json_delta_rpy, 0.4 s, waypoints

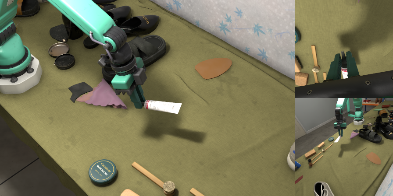R 512 150 129, 23 7 -97, -43 90 -4, 13. Camera 1246 -366 1065, -56 42 -72, 67 74 -9

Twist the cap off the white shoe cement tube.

{"arm": {"position": {"x": 26.7, "y": 1.2, "z": 20.0}, "rotation": {"roll": 25.8, "pitch": 1.5, "yaw": -50.7}, "grip": 0.00}}
